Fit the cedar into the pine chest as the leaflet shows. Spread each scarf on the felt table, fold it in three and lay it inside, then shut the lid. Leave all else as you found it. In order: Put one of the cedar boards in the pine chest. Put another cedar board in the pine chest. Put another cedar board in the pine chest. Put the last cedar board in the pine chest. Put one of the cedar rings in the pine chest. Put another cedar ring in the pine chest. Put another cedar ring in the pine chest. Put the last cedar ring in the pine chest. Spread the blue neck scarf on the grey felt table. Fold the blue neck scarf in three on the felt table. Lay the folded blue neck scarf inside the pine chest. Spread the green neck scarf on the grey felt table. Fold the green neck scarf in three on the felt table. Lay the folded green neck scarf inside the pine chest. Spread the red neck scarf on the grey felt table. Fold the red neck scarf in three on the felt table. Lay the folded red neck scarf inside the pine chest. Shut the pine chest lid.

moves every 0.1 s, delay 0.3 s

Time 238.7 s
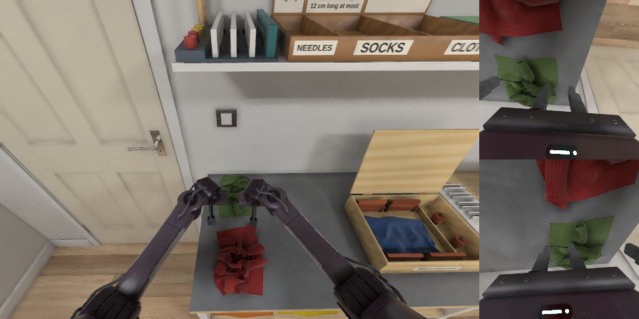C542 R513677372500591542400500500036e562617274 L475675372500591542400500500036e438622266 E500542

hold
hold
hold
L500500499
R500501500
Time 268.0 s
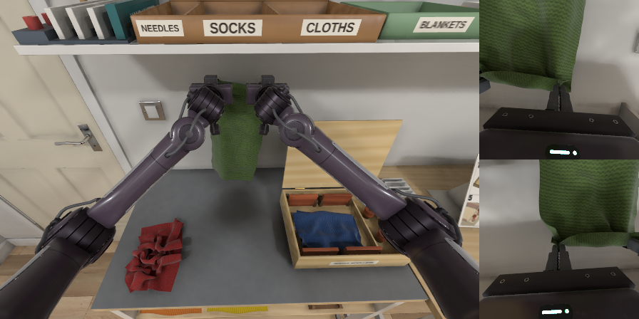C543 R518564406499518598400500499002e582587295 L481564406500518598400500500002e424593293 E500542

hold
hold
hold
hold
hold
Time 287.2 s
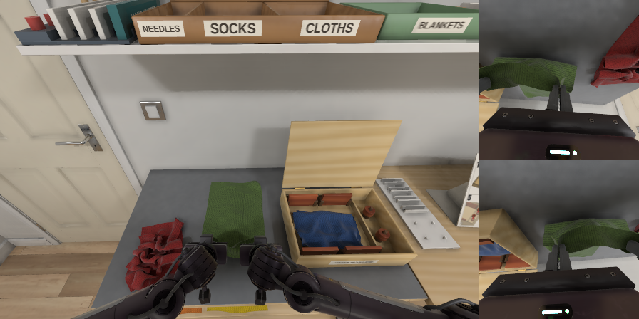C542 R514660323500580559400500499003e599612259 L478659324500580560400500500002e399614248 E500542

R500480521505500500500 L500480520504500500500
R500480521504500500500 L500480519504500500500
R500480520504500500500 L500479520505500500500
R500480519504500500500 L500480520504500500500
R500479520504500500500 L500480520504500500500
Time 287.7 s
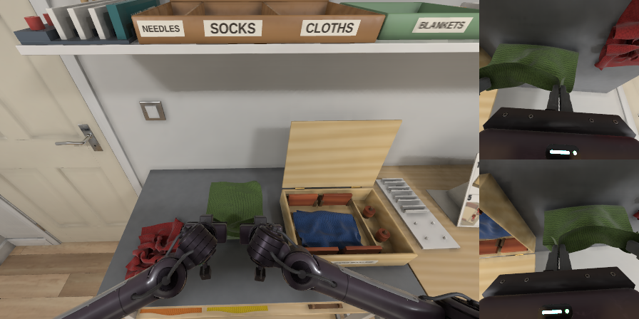C542 R514649335500575566400500499003e597612261 L478648335500575566400500500002e402615250 E500542

R500479520504500500500 L500480519504500500500
R500480520505500500500 L500479519504500500500
R500479520505500500500 L500479520504500500500
R501479520504500500500 L501479520505500500500
R500480519504500500500 L501480519505500500500
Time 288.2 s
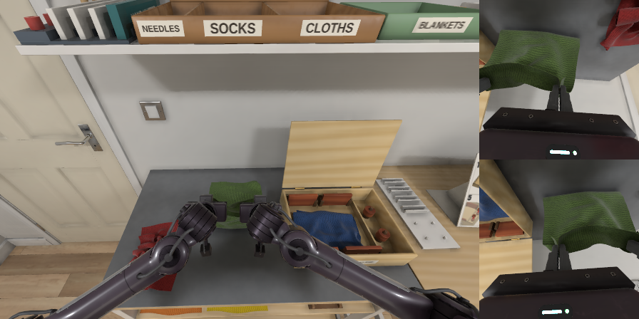C542 R514638346499570571400500499003e593614263 L477638347500570571400500500002e407617254 E500542

R500479520504500500500 L500480519504500500500
R500479520504500500500 L500479519504500500500
R500480519504500501500 L500479519504500500500
R500479520505500500500 L500479519504500500500
R500479519504500500500 L500481518504500500500
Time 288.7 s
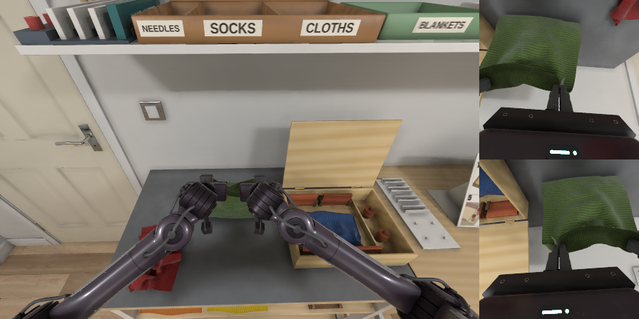C542 R514627358500565576400500499003e589614268 L478627358500565576400500500002e412618259 E500542

R500484515503500500500 L501484515503500500500
R500488510503500500500 L500488510503500500500
R500493504 L500493504
R501497500 L500497500
hold
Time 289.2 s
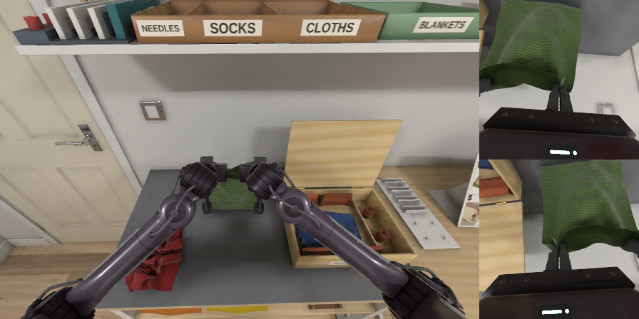C542 R514617368499560580400500499003e584613272 L477617368500560580400500499002e417617265 E500542

hold
hold
hold
hold
hold
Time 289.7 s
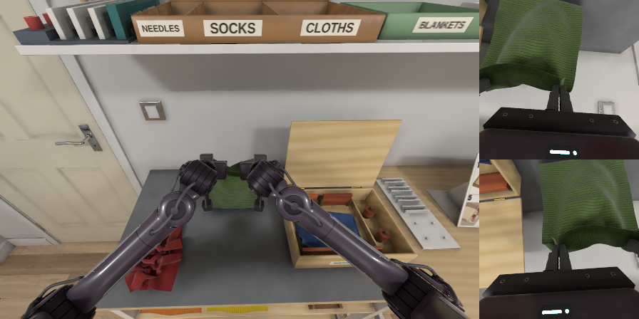C542 R514616369499559581400500499003e584612273 L477616369500559581400500500002e417617266 E500542

hold
hold
hold
hold
hold
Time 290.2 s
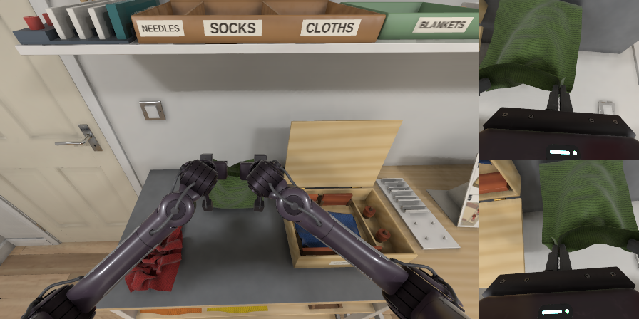C542 R514616369499559581400500499003e584612273 L477616369500559581400500500002e417617266 E500542

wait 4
R500503504499500500500e496500502 L500503504499500500500
R500507509 L500507509
R500511514498500500500 L499512514498500500500e511502504
R501514518497500500500 L499514518497500500500
R500516519497500500500 L499516519497500500500
R500517518497500500500 L500517518497500500500
R501518517497500500500 L500517517497500500500
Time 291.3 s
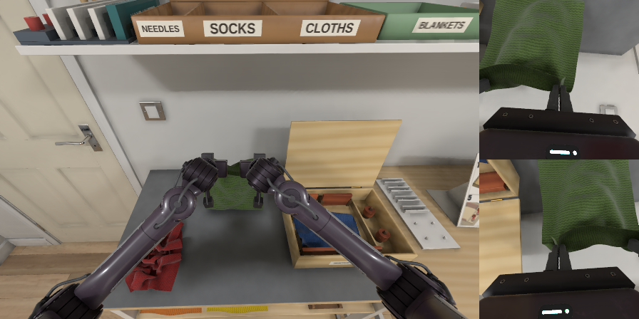C542 R514620374500561579400500500003e582612274 L477620374499561579400500499002e420618266 E500542

R501518516497500500500 L500518516497500500500
R500518516497500500500 L500518516497500500500
R500518517497500500500 L499517517497500500500
R500517517497499500500 L499517517497500500500
R500517517497500500500 L500518517497500500500
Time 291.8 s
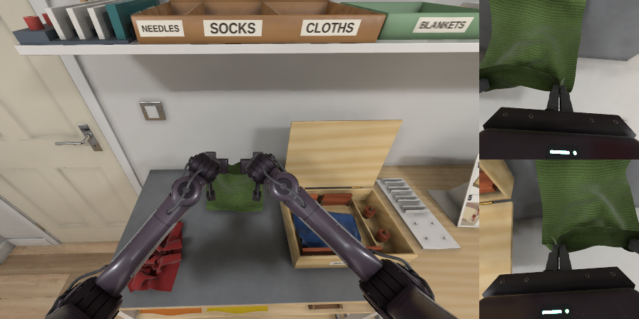C542 R515631384500566575400500500003e575613276 L477631384499566575400500499002e428618269 E500542

R500518517497500500500 L500518517497500500500
R500517517498500500500 L500518517497500500500
R501518517497500500500 L499517517497500500500
R501517517497500500500 L499517517497500500500
R500517517497500501500 L500517517497500500500
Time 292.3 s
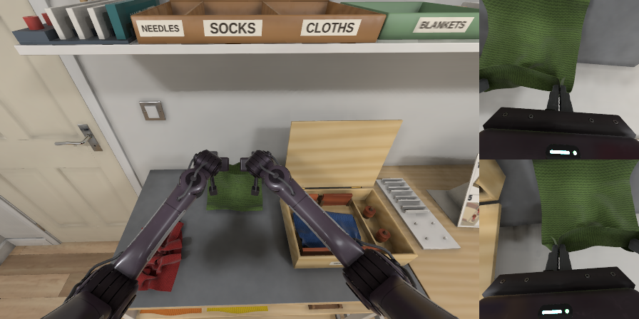C543 R514641395500570571400500499003e567611281 L477641395499570571400500499002e435616275 E500542

R500518517497500500500 L500517517498500500500
R500518516497500500500 L499518517498500500500
R501516515497500500500 L499517516497500500500
R501513512498500500500 L500513512497500500500
R500508508499500500500 L500508507
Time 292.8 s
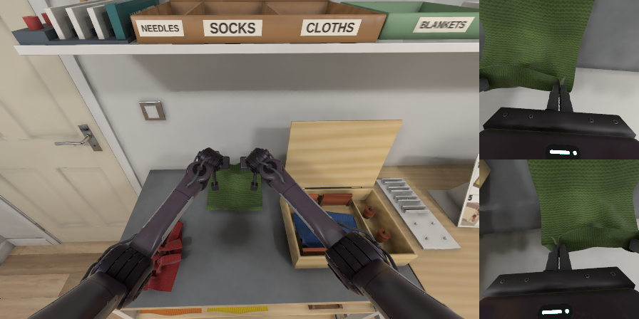C543 R514653406500575566400500500003e556604289 L476653406499575567400500499002e444609284 E500542

R500503503 L500503502
L499499499500500500500
hold
hold
hold
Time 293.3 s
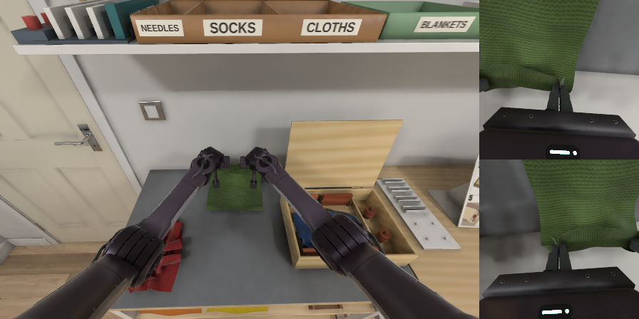C543 R514658411500576565400500500003e550598292 L476657410499577564400500499002e448603289 E500542

hold
R501498497
hold
hold
hold
R500502495499500500500 L499502495
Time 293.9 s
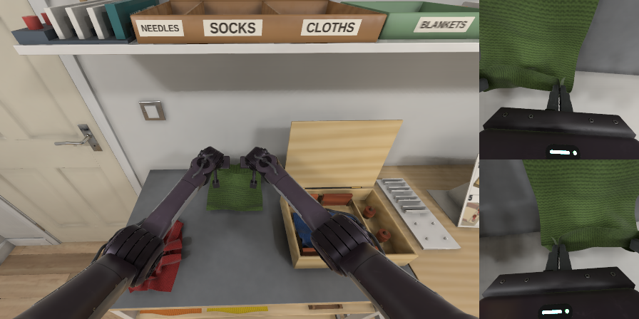C543 R515658410500576565400500500003e551598292 L476657410499577564400500499002e448603289 E500542

R500506491498500500500 L498506491499500500500
R499510487498500500500 L498511487498500500500
R499513485498500500500 L498513485497500500500
R500514482497500500500 L498514483496500500500
R501513481496500500500 L499513482496500500500
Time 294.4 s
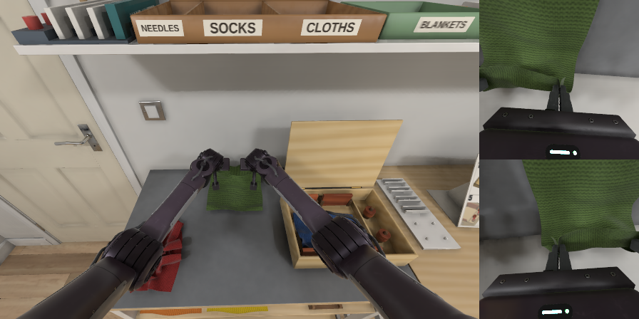C543 R514660408500578563400500500003e551599292 L476660408499577563400500499002e447604288 E500542

R501512481495500500500 L500512481496500500500
R501512481495500500500 L500512480495500500500
R500511480496500500500 L500512480495500500500
R500512480495500500500 L500512480495500500500
R500511480495500500500 L500511481496500500500
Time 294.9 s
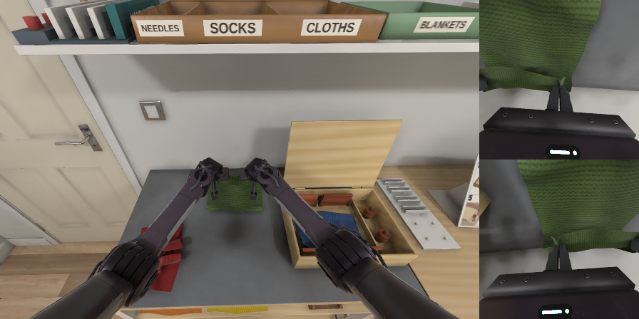C543 R514668400500582557400500500003e553605288 L476667400499582557400500499002e445610283 E500542

R501511481496500500500 L500511481496500500500
R501512480496500500500 L500512480495500500500
R501511481496500500500 L500511481495500500500
R500509482496500500500 L500510482496500500500
R500508484497500500500e502502498 L500508485498500500500
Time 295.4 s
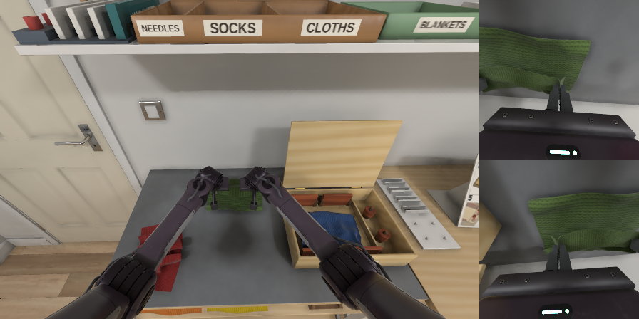C543 R514674390500586550400500500003e555610283 L476674390500587550400500499002e444614278 E500542

R500507486498500500500 L500508485498500500500
R501508486498500500500 L500506486498500500500
R501507486498500500500 L500507486498500500500
R500506486498500500500 L500506487498500500500
R500505488498500500500 L499505489
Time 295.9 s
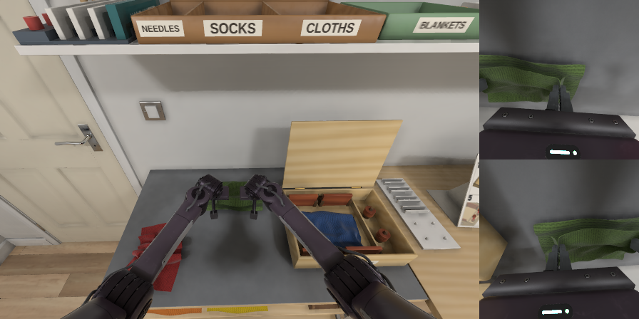C543 R514680381500589545400500500003e558615278 L476680380500590544400500499002e443619272 E500542

R500504492 L499504492499500500500
R500505495 L500506494
R500506497 L500506497
R500505499 L500505499
R500503500 L500503500
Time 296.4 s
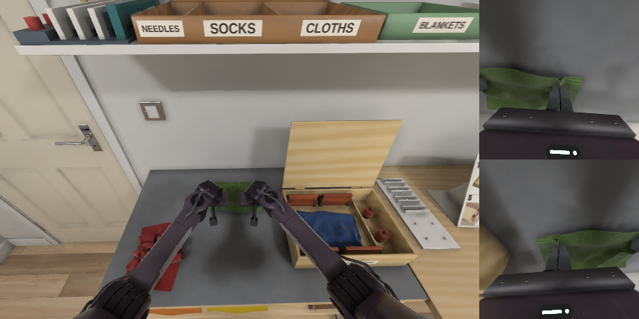C542 R514683376500591542400500500003e559617275 L476683376500591542400500499002e442620269 E500542

hold
R501500499500500500510 L500500499500500500510
R502500498500500500507 L498499498500500500507
R504499498500500500514 L496499499500500500514
R505499499 L495499499
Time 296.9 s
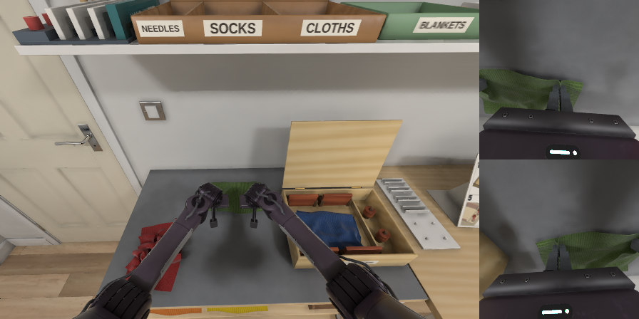C542 R514686376500591542400500500003e558617275 L476686376500591542400500499002e443620269 E500542

R507499499500500500522 L494499499500500500522
R506499499 L495499499
R505499499500500500521 L496499499501500500508
R505499499 L496499498
R505499499500500500508 L496499498500500500508
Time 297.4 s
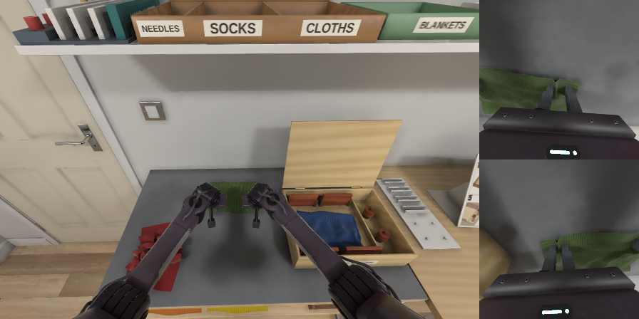C543 R517686376499591542400499500019e559617275 L473686376500591542400500500024e442621269 E500542

R504499499 L496499499
R503499499 L497499499
hold
L499499499
R501496499 L499496499
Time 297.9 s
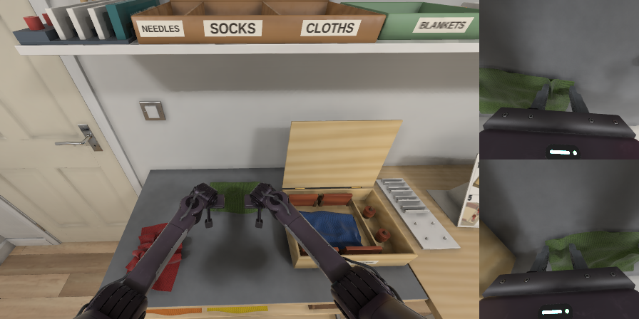C542 R519686376499591542400500499040e560617274 L471686376500591542400500500040e441621268 E500542

R501493499 L499493499
R502490499499500500500 L498490499499500500500
R503488500 L497488500498500500500
R503487501499500500500 L498487501
R503489501 L498489501
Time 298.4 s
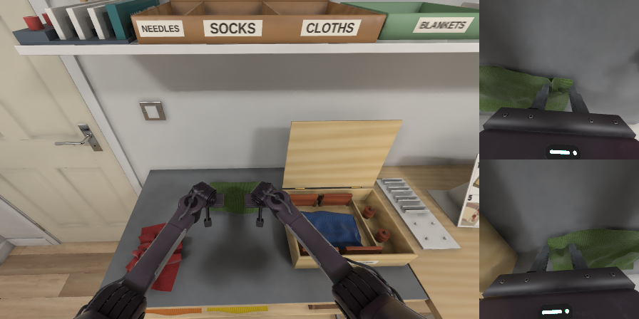C542 R519684376499591542400500500040e561617274 L471684376500591542400500500040e440621268 E500542

L498494500
L499497500
R500499499
hold
hold
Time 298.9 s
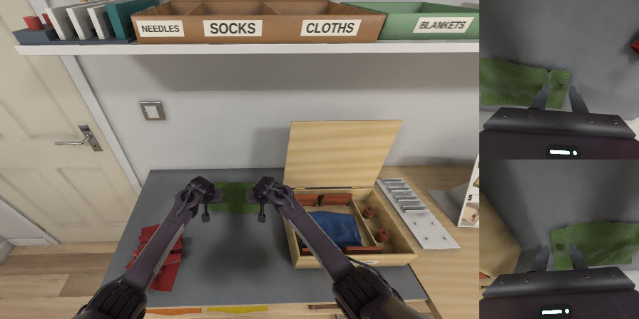C542 R521680377499591541400500500040e561617274 L469679377500591541400500500040e441621268 E500542

hold
R500499500 L501499499
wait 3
L506502499500500500490
L512504498500500500483
L514506497
R500499499 L512506497500500500487
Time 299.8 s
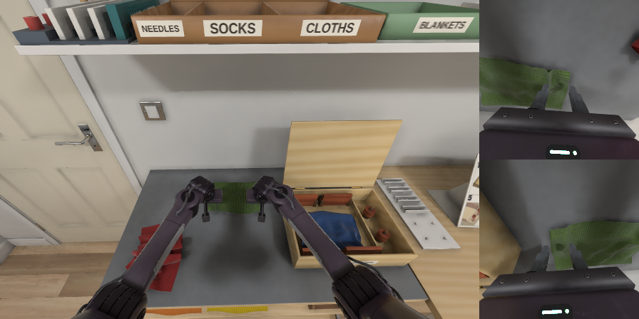C543 R521680377499591541400500500040e561617274 L470679377500591541400500500040e441621268 E500542

L508507497
L504508498
L502507499
L501505499
L500504499
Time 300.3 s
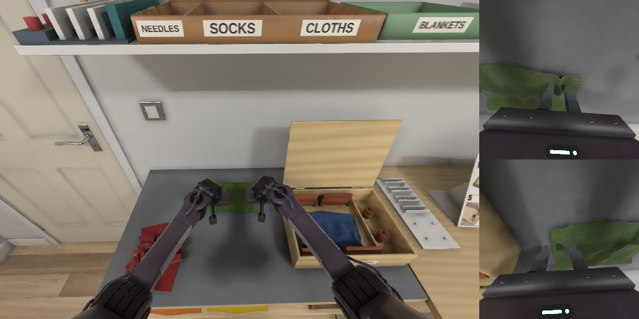C542 R520680377499591541400499500040e561617275 L475683376500592540400500500022e443620270 E500542

L500503499
hold
L499500498500500500507
L498500499
L496500499500500500514
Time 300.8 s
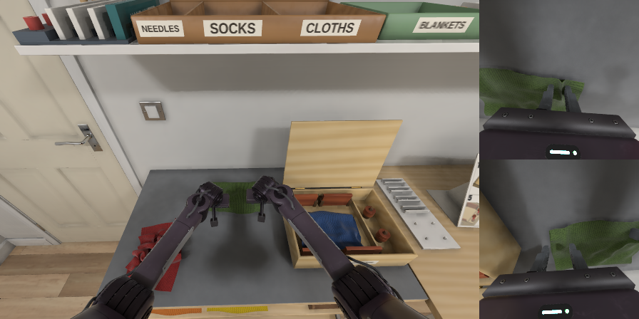C542 R520680377499591541400500500040e561617275 L476686376500591540400500500022e444620270 E500542

L495500498
L495500498500500500521
L495500499
L495501499500500501507
L495501499
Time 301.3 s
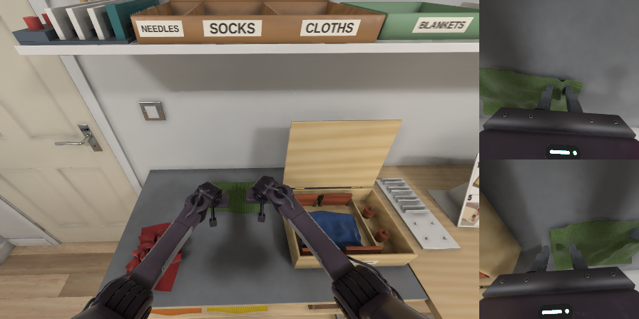C542 R520680377499591541400499500040e561617275 L475686376500591540400500500033e443620270 E500542

L496500499e496498504
L497500498e497498504
hold
L499497499
L499494499500500499495
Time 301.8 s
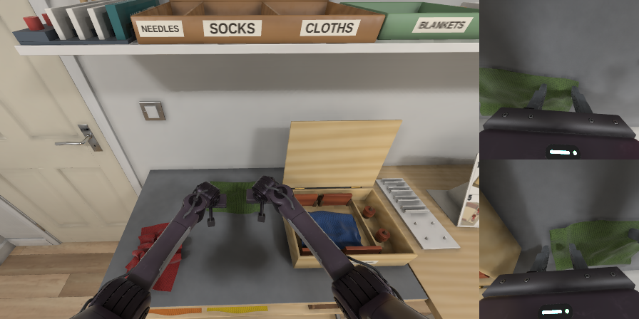C542 R520679377499591541400499500040e561617275 L473686376500591541400500500049e442620270 E500542

L497490500
L494489501500500500491
L491490501
L491492501
L494496500
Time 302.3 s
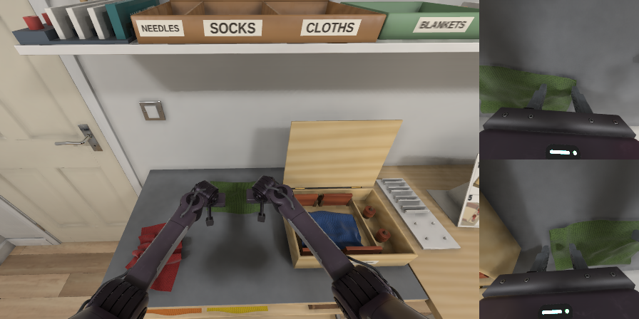C543 R520680377499591541400499500040e561617275 L472684376500591540400500500049e441620269 E500542

hold
hold
hold
R502506501499500501500 L499502501500500499500
R503511502498500503500 L497505502499500497500
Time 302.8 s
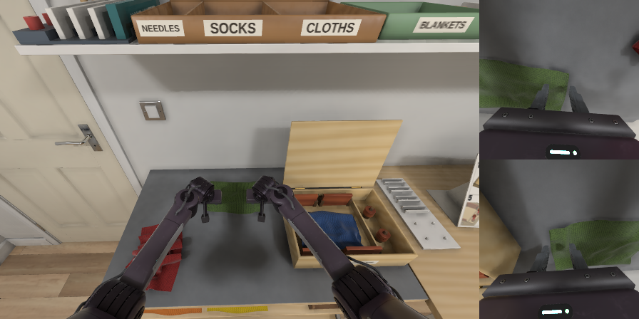C542 R520680377499591541400500500040e561617275 L469681377500592540400500500040e440620269 E500542

R502512501498500504500 L498507501498500496500
R500509500498500504500 L501507499498500496500
R500507498 L502506498498500497500
R500505498 L501505498
R500504498 L499503499
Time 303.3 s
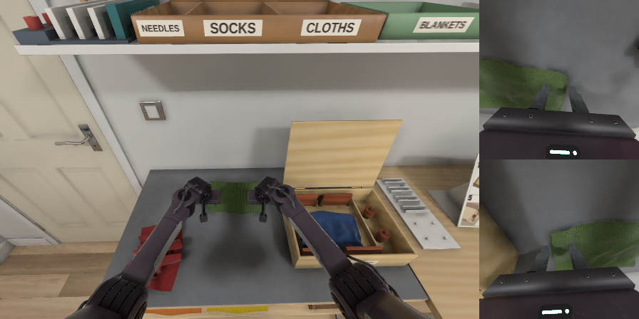C543 R521684378496592538400495500040e560616276 L468684378504592538400504500040e441620270 E500542

R500502499 L499502499
L499501499
R500500499500500500494 L500500499500500500494
hold
R499500499500500500489 L501499499500500500488
